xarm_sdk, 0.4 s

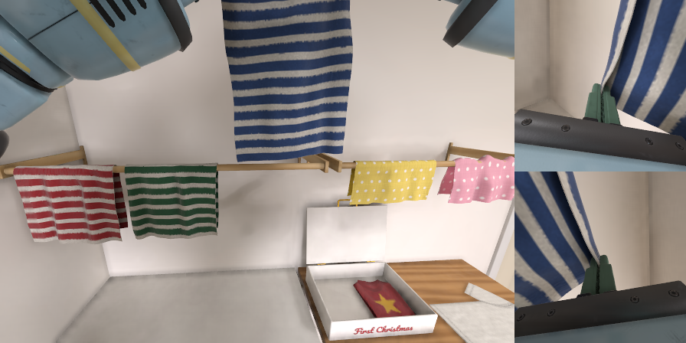R 579 -143 1084, 81 5 58, -58 -5 81, 2. L 574 51 1083, 82 6 57, 57 5 -82, 2. Base. Head 0 15. Camera 165 0 797, 97 0 -26, 0 -100 0
right.set_servo_cartesian([579.0, -142.8, 1083.7, 54.6, -0.7, 93.7])
right.set_gripper_position(15)
left.set_servo_cartesian([574.0, 50.5, 1083.2, -55.1, 0.3, -85.6])
left.set_gripper_position(15)
base.move(0.0, 0.0, 0.0)
head.move(0.0, 15.1)

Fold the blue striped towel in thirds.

right.set_servo_cartesian([579.0, -142.8, 1083.7, 54.5, -0.7, 93.7])
right.set_gripper_position(23)
left.set_servo_cartesian([573.9, 50.7, 1083.0, -55.1, 0.3, -85.6])
left.set_gripper_position(23)
base.move(0.0, 0.1, 0.0)
head.move(0.0, 15.2)
